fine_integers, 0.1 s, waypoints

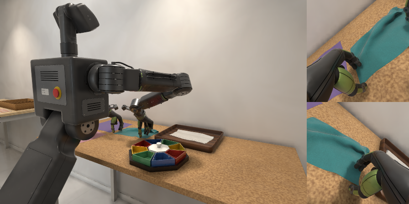R 447 -71 27, 1 4 -100, 100 2 1, 44, tips 15 17 125, 24 76 126, 6 76 126, -10 40 66, -21 39 59. L 427 130 27, 1 -5 -100, -100 1 -1, 44, tips 15 -17 125, 24 -76 125, 6 -76 125, -10 -40 66, -21 -40 59. Base. Camera -447 -693 386, 84 52 -14, 53 -85 1
44730,-7081,2676,-21829,-22223,-546,4407,1513,1694,12457,2364,7595,12579,633,7607,12560,-998,3981,6602,-2117,3916,5934,42730,13016,2669,21885,-22111,585,4442,1495,-1677,12471,2360,-7615,12544,627,-7623,12529,-985,-4009,6602,-2105,-3959,5924,0,0,0

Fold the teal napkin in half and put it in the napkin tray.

45053,-7041,1936,-21837,-22220,-587,4411,1521,1705,12458,2410,7586,12558,618,7577,12565,-1009,3997,6509,-2136,3959,5901,42896,12871,2016,21882,-22101,636,4434,1503,-1690,12471,2357,-7629,12544,624,-7629,12525,-990,-4006,6602,-2078,-3962,5936,12,-25,-2
